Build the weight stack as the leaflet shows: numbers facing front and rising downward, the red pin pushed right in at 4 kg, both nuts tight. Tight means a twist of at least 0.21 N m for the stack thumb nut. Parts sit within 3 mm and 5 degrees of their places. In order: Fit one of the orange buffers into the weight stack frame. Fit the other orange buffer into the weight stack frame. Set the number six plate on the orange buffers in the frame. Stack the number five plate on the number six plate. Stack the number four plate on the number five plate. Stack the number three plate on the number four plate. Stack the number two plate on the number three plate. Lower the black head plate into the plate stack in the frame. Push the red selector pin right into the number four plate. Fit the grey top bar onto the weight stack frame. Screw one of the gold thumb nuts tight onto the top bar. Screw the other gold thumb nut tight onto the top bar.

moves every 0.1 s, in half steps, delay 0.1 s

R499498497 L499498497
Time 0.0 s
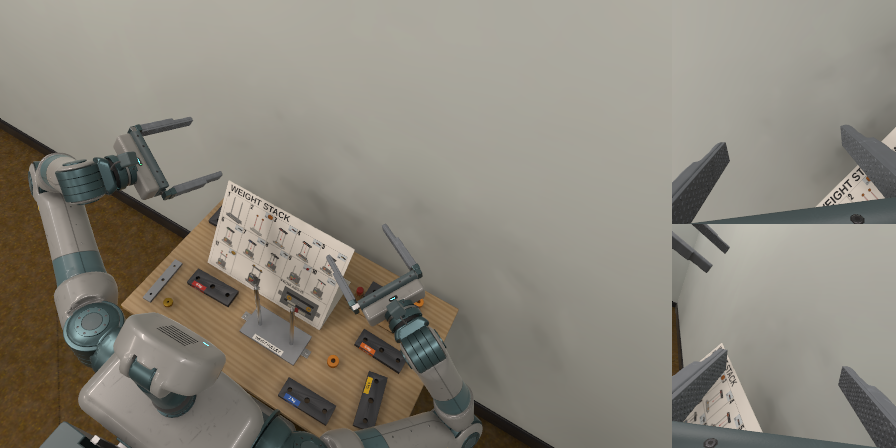C556 R536713383456507589585471544128e601782302 L448696430569529566553542426128e353732426

R499496497 L499494497
R499486497e498490499 L499484497e502490501
R501472498e498476499 L502472496e502476501
R501456498e498460499 L500456496e500460500
R500446496e501450503 L500446496e504450502
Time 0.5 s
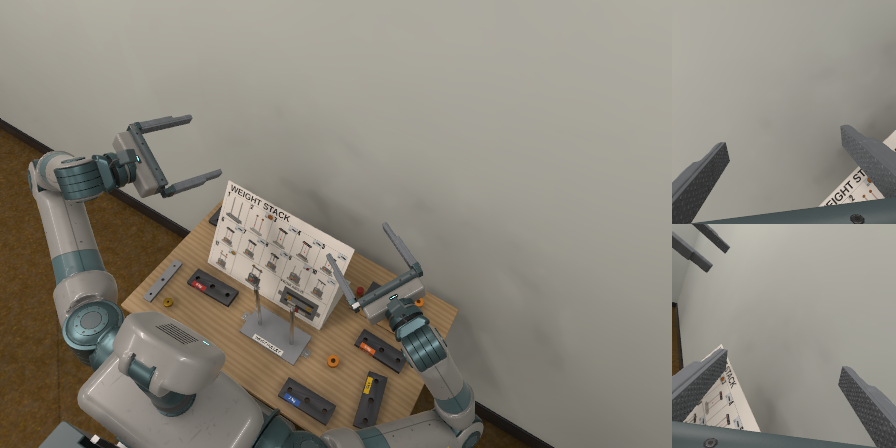C556 R536710383456507589585471544128e601778303 L449693430569529566553542426128e353727426

R500438496e504440506 L499436497e507444503
R499442497e502444505 L501442498e507448503
R501446498e501450503 L501446498e504452502
R499452497e498456499 L499452497e502458501
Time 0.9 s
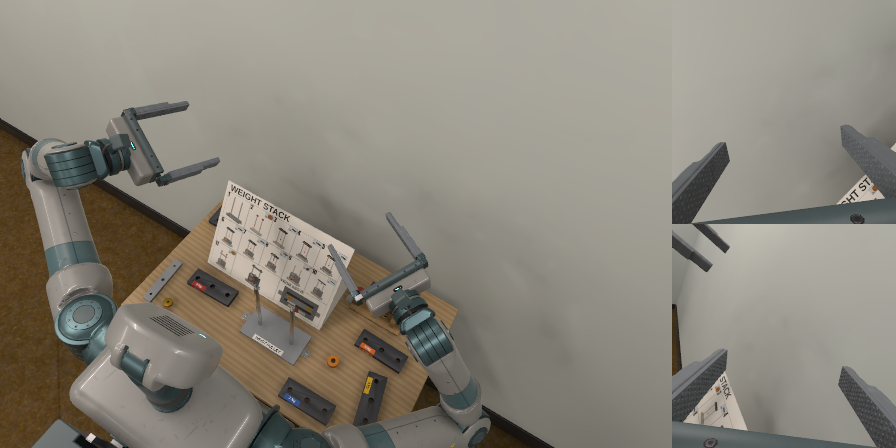C556 R536699383456507589585471544128e602767303 L448683430569529566553542426128e354717426

R499452497e498456499 L499452497e500456500
R499450497e497456501 L500450496e502456501
R499448497e497454501 L500450496e502454501
R500446496e497452501 L500446496e502452501
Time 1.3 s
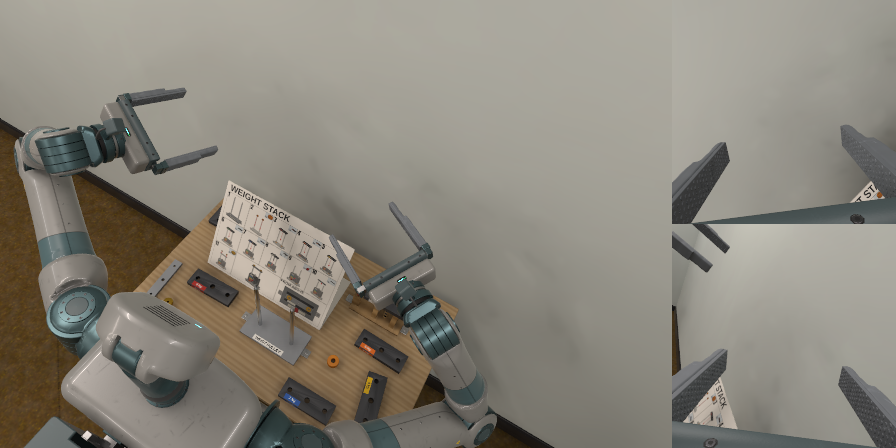C556 R536691383456507589585471544128e601758304 L448674430569529566553542426128e354708426

R500448496e498452499 L499448497e500452500
R499450497e498454499 L499448497e500452500
R499450497e498454499 L499450497e500454500
R499448497e500452500 L499448497e502452501
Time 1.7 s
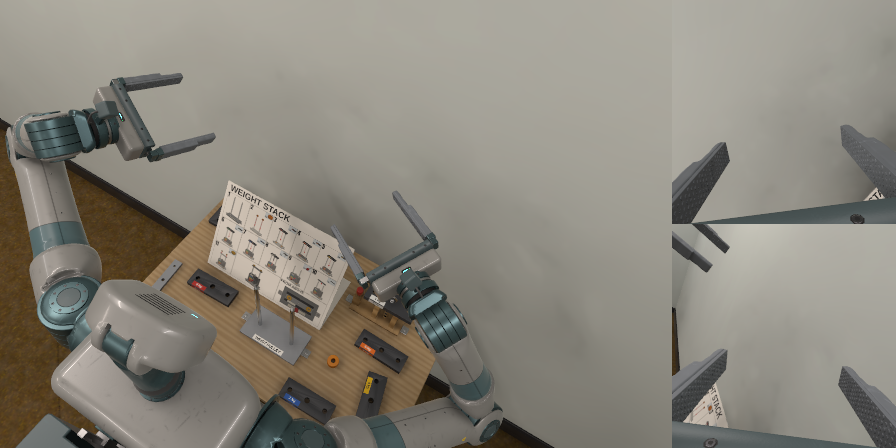C556 R536681383456507589585471544128e601749303 L448665430569529566553542426128e354699426

R499450497e498454499 L499450497e500454500
R499460497e494464493 L500460496e494460498
R502474496e494478493 L502474496e494474498
Re496492494 Le496490498
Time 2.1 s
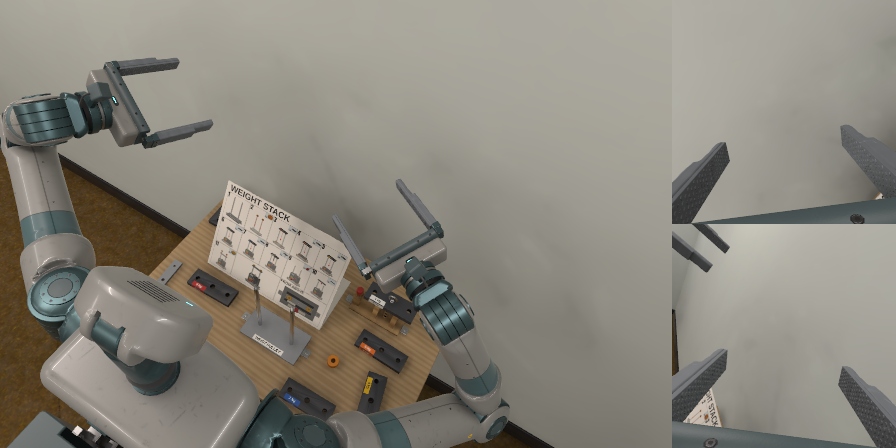C556 R535673383456507589585471544128e601742303 L448657430569529566553542426128e353691426

hold
hold
L499496497
B494495500
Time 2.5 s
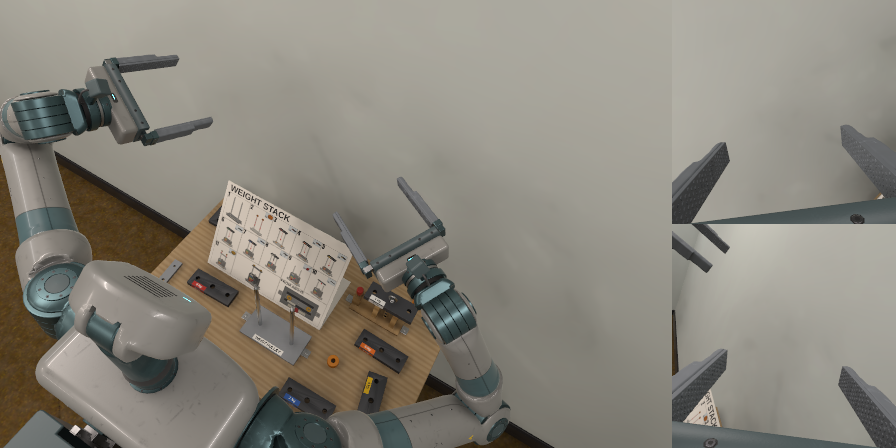C556 R536673383456507589585471544128e601742302 L449656430569529566553542426128e353691426

B483485499
B471474499
B464467499
B462465498
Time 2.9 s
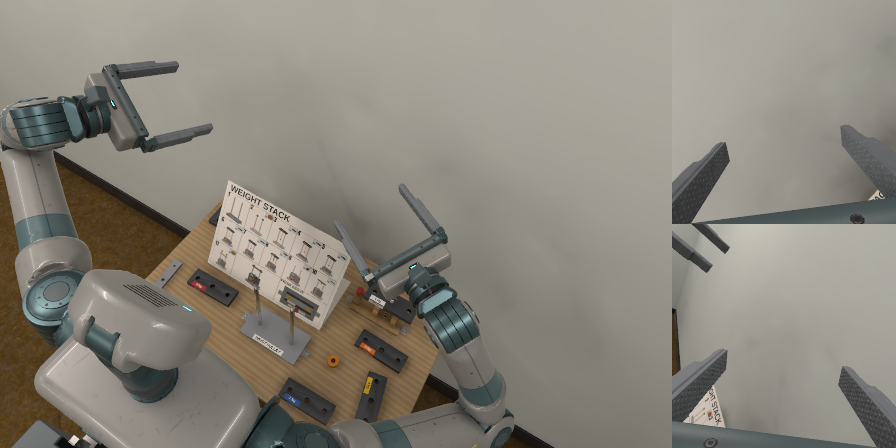C556 R538673373456507589585471544128e604742287 L450656420569529566553542426128e357690412

R502498496 B465469498
B473476499
B485487500
hold
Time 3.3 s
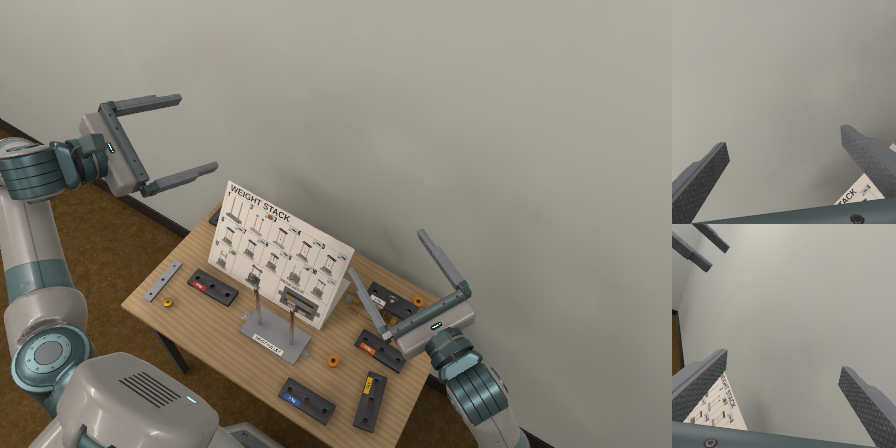C556 R543672351456506590585471544128e607742272 L456655398569529566553543426128e360692396

hold
hold
hold
hold
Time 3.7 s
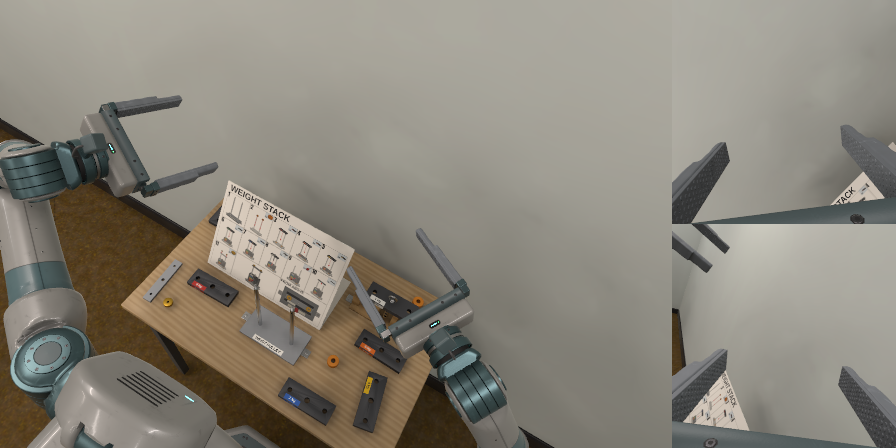C556 R542673355456507590585471544128e607742272 L455657402569530566553542426128e360691397

hold
hold
hold
hold
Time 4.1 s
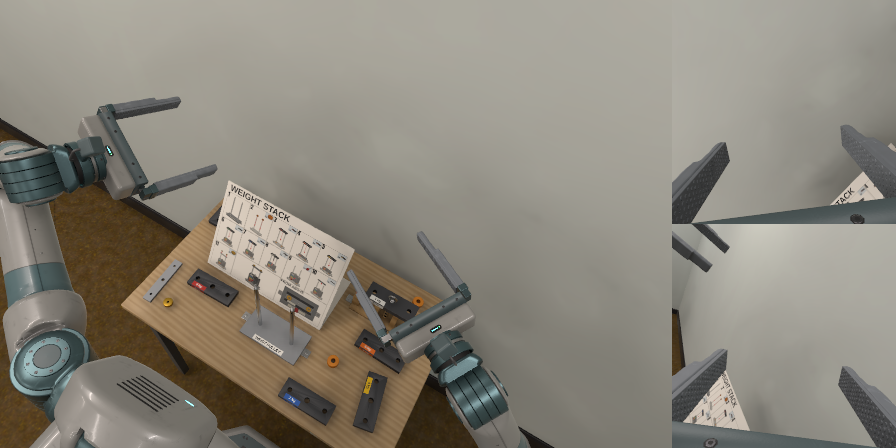C556 R542673353456507590585471544128e607742272 L455656400569529566553542426128e360691397

hold
hold
hold
R516520509496500498500
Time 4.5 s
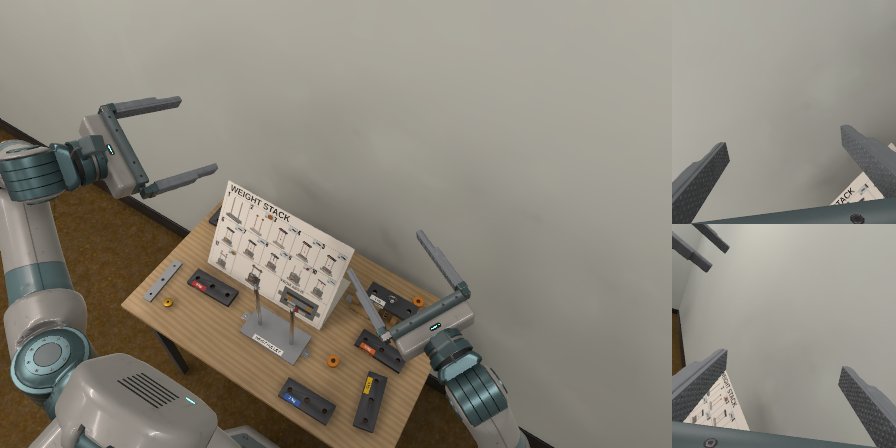C556 R542673353456507590585471544128e607742272 L455656400569529566553542426128e360691397

R534542523492498499500
R554568537487498499500
R566580544487496499500
R571588548486496498500
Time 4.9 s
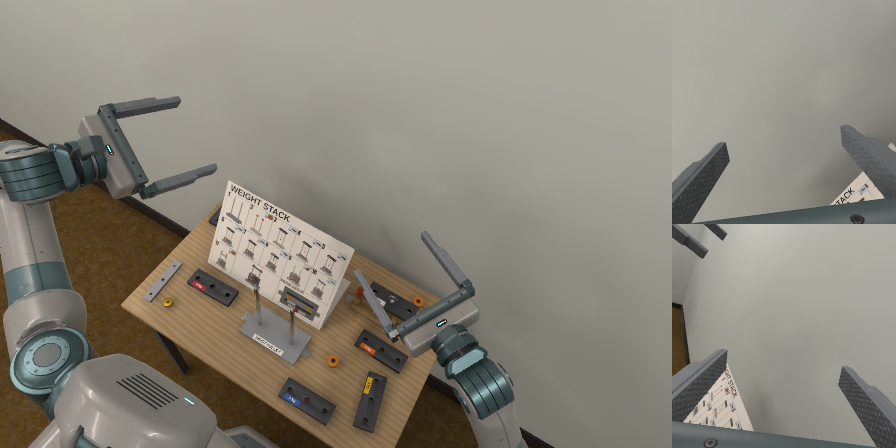C556 R549681358455512589584473546128e605748266 L455656400569529566553542426128e360691397

R573592549484496498500
R571592548484498498500
R572594547484500496494
R571596544484500496500
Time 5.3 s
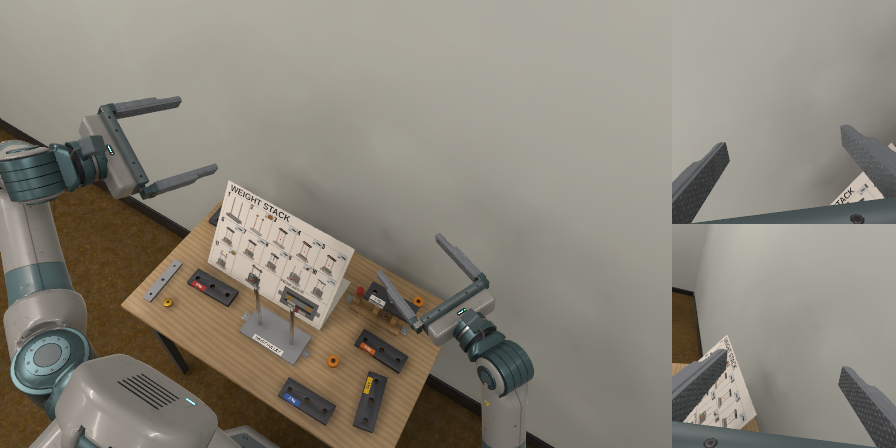C556 R562698368453521586583476551127e603753261 L455656400569529566553542426128e360691397

R571598544483500495494e490514498
R569600541483500495500
R568600539483500495491
R567602536483502495500
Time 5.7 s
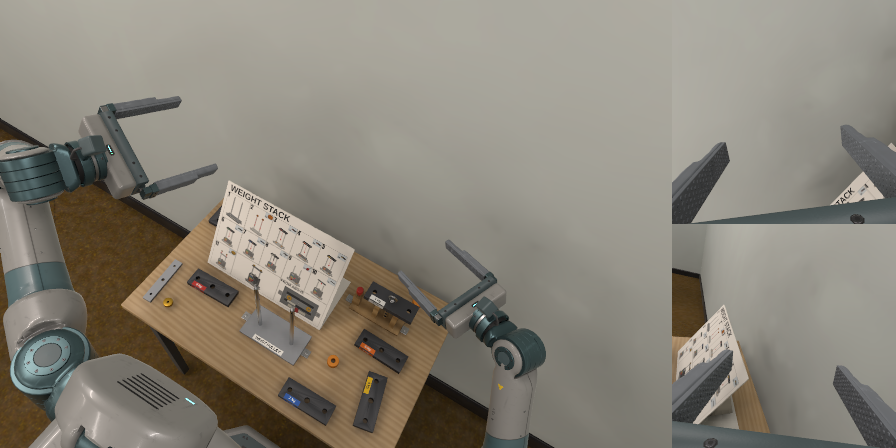C556 R575716376453531583582480554106e602755260 L455656400569529566553542426128e360691397

R568602534483504495489
R567606532481504494500
R565606531481504494488
R564608528481504494500e494504521
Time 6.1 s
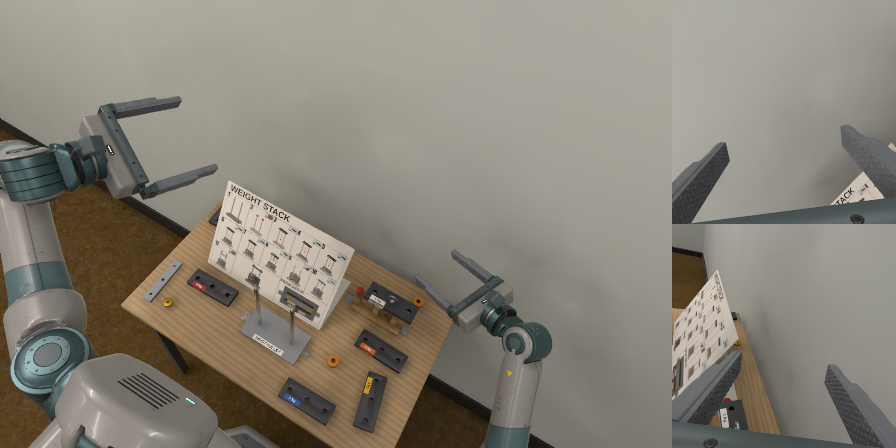C556 R587736382455542579582484555084e601755261 L455656400569529566553542426128e360691396

R561608529483504495491
R558612528481506494500
R552614526481506494492
R542618524479506494500
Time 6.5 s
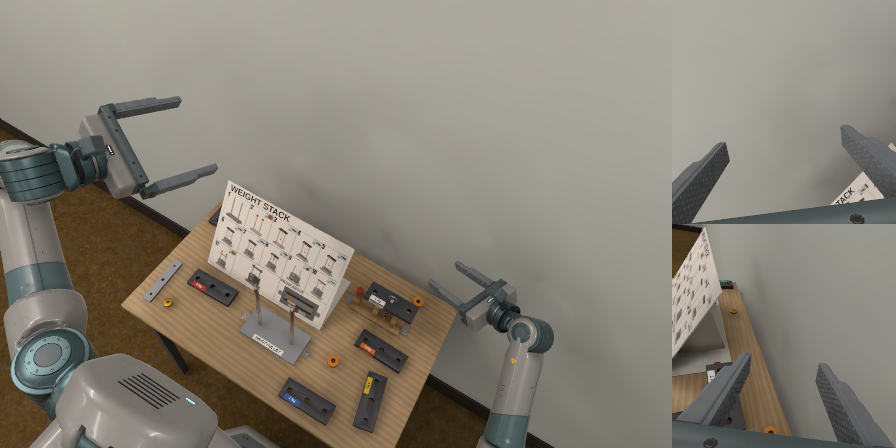C556 R598756388458552574582488555067e600756265 L455656400569529566553542426128e360691397

R534622523479506494496
R523624522477506493500e479508541
R515626521477506493497
R502626520477506493500
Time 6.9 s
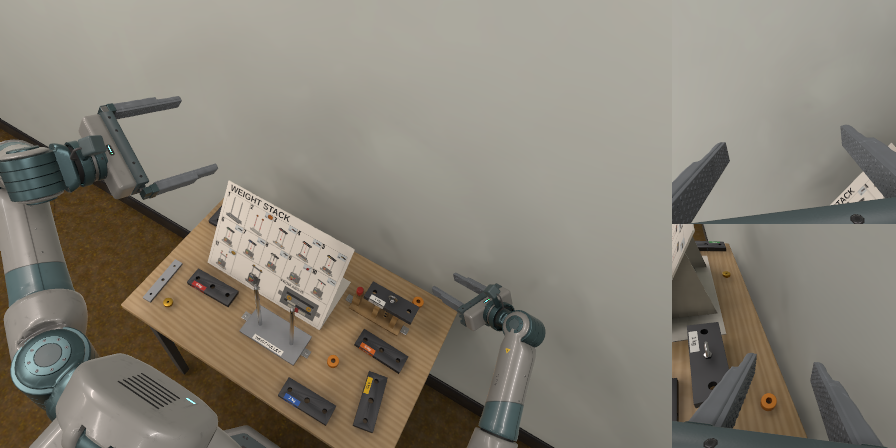C556 R604779393462563568584492554060e597757272 L455656400569529566553542426128e360691397

R497628518477508493500
R488626514477508493500
R482620512478506495500
R481602510480506496500
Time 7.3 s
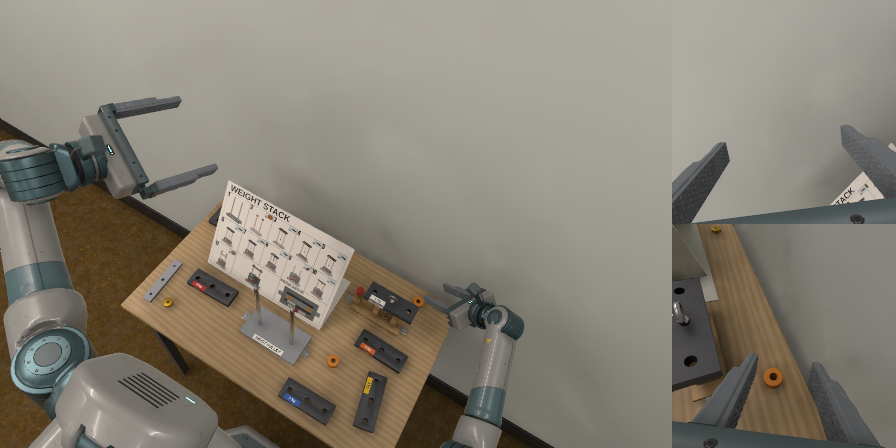C556 R603805397467574558586498552060e592759279 L455656400569529566553542426128e360691396

R484580508484504496500
R490548503
hold
hold
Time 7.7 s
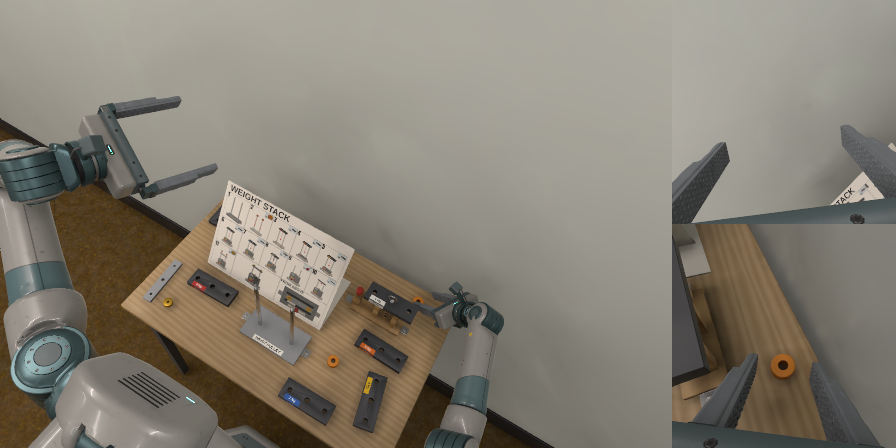C556 R601816398469579554586500550060e589760283 L455656400569529566553542426128e360691396

hold
hold
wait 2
R499496497
hold
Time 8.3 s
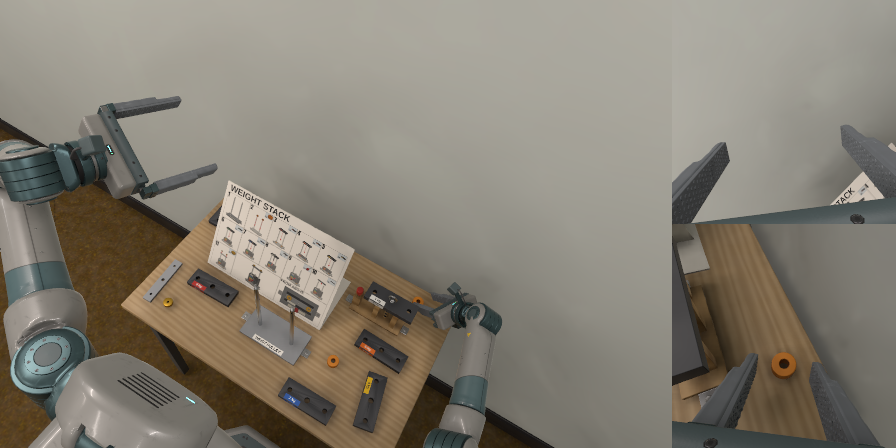C556 R601816398469579553586500550060e589760283 L455656400569529566553542426128e360691396

hold
hold
R488518514e481506525
R477540530e467508543
R470554535
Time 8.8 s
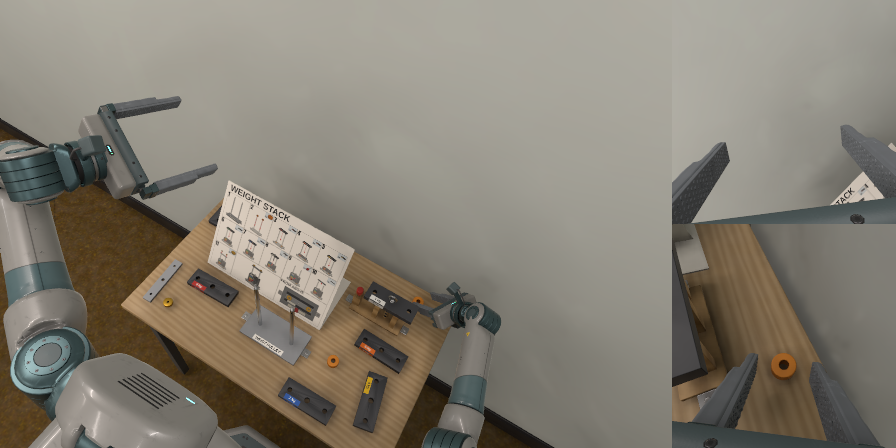C556 R599819400469579554586500550060e587761286 L455656400569529566553542426128e360691397

R477552530
R487534516
hold
R501504498
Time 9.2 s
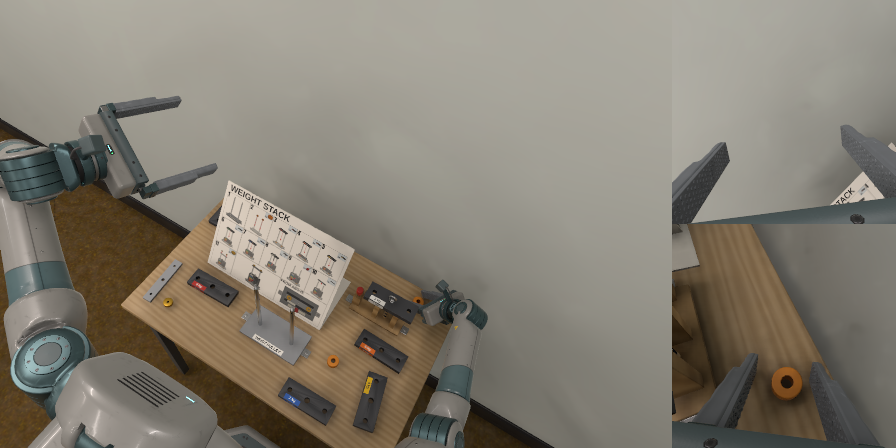C556 R596826404469579553586500550060e583762291 L455656400569529566553542426128e360691397

R499504497499500497467
hold
hold
R500502500
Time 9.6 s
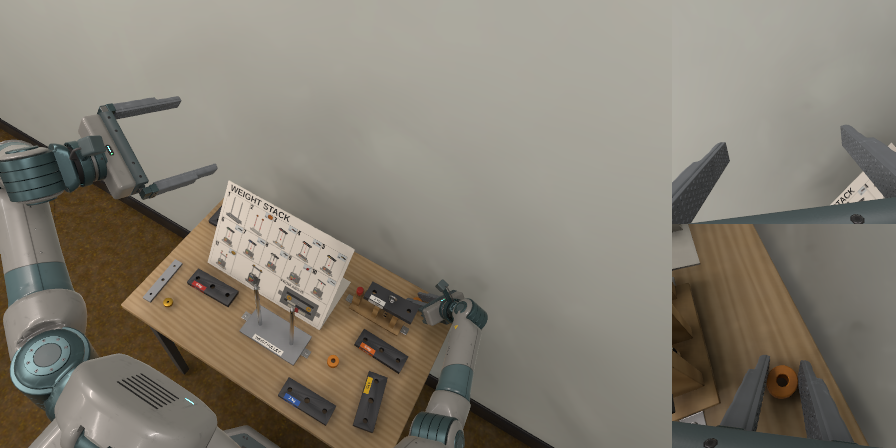C556 R596826404469579553586500551033e583761291 L455656400569529566553542426128e360691397

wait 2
R498474499
R496446500503502499500
R488410497504500500500
R477392493506498502500
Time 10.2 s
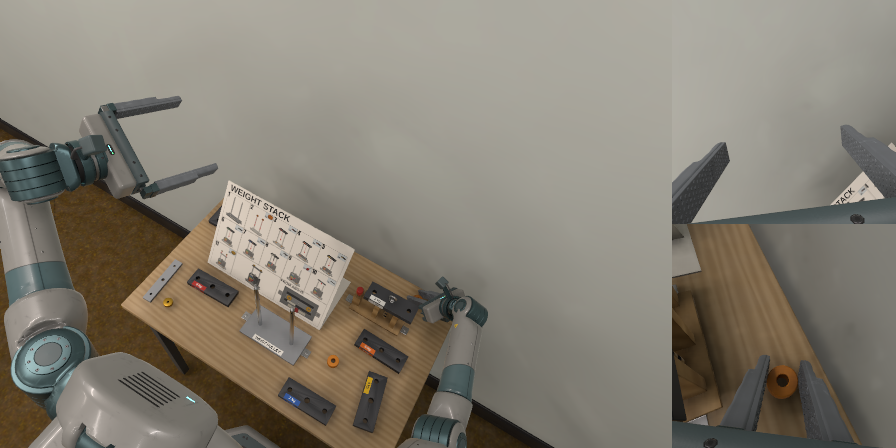C556 R595818405470579554587499550033e585761288 L455656401569529566553542426128e360691397

R463382489506494502500e521492480
R451382487506492502500
R440388482506490502500
R432394476503490503500
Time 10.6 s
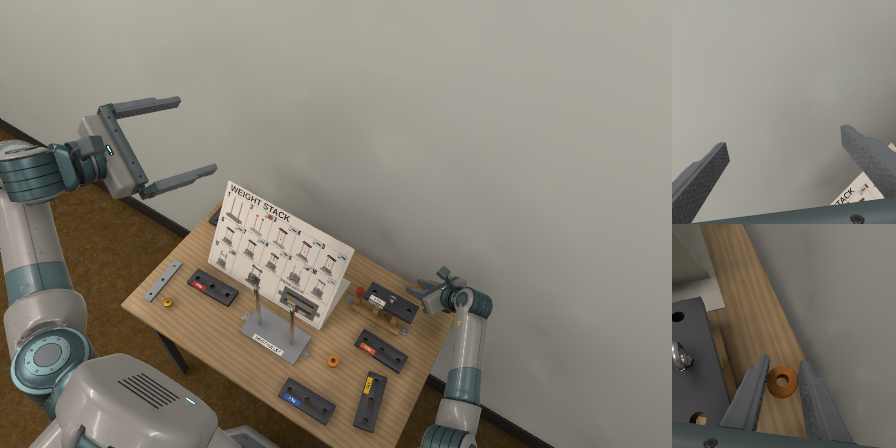C556 R587797403468577555585498553033e589760284 L455656400569529566553542426128e360691397

R420404469501488503500
R413412464501486503500
R405422459501484503500e502500496
R400432455499482502500e496502500
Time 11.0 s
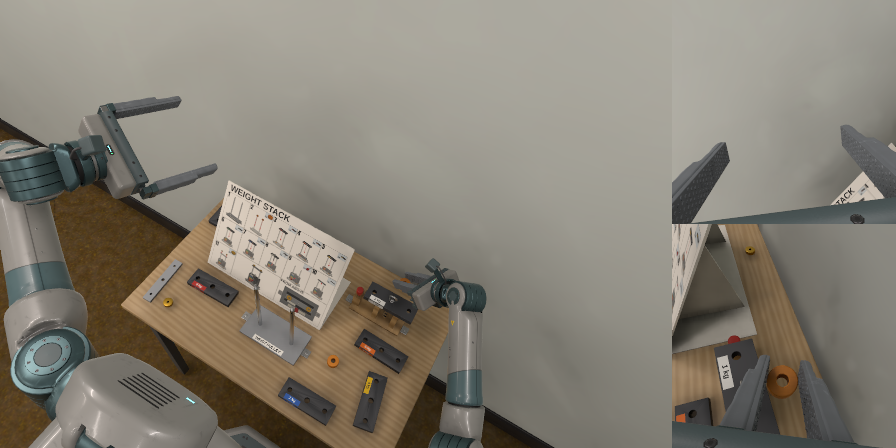C556 R572781397463576553580498559033e592759281 L455656400569529566553542426128e360691397

R393442450497480501500e494504504
R389452448496480500500e493504508
R388458446496480500500
R388458446496480500500
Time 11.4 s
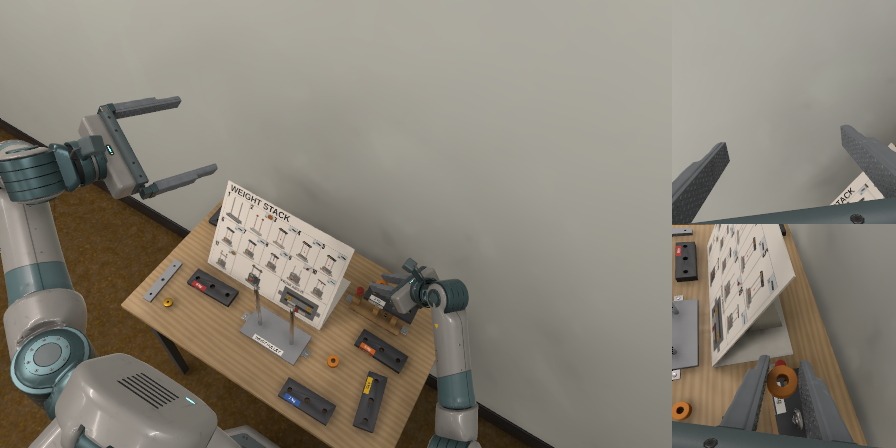C556 R553772388458577548573498568033e591760281 L455656400569529566553542426128e360691397

R386460447496480500500
R385460449498480499500
R385460449498482499500
R387460449497482501500e473504541
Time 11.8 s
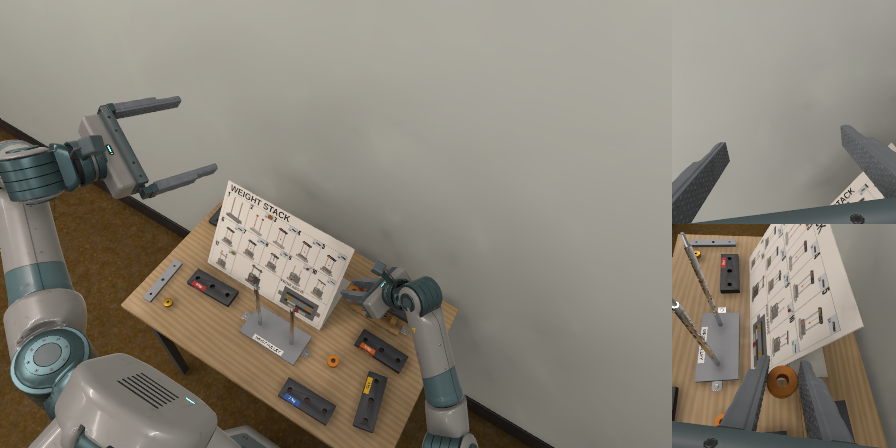C556 R530764378453578541564499577033e588760285 L455656400569529566553542426128e360691397

R386458451497482501500e467502549
R385460453497480501500e464500552
R385458453498480499500e462494556
R391464455500482500500e458496556
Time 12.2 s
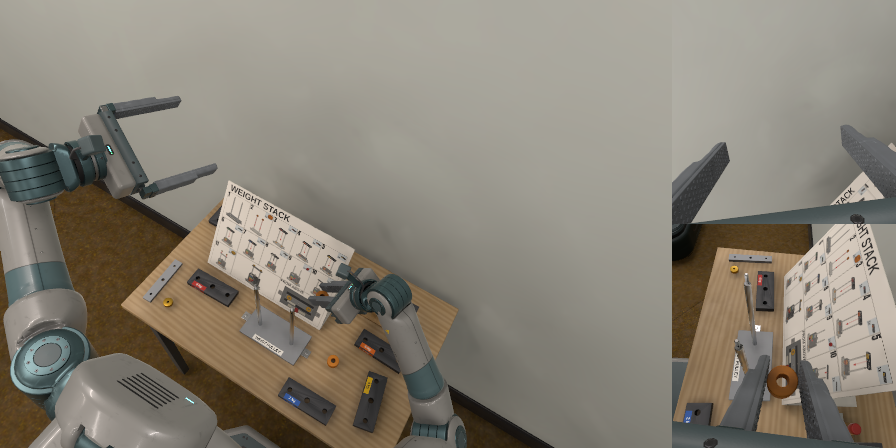C556 R511758371449579535556500583033e582760294 L455656400569529566553542426128e360691397

R409480463500486500500
R433500473499490502500
R466506484
R486504492
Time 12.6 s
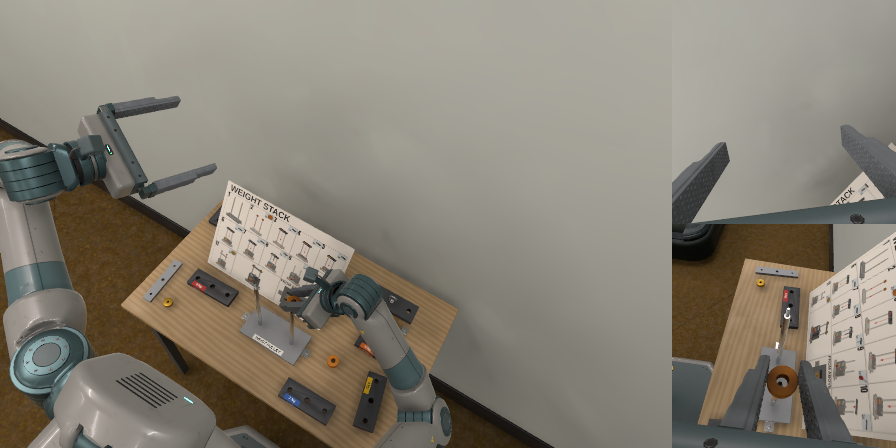C556 R498756366447579531550500587033e576761300 L455656400569529566553542426128e360691397

R498500495
hold
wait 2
L502498496
hold
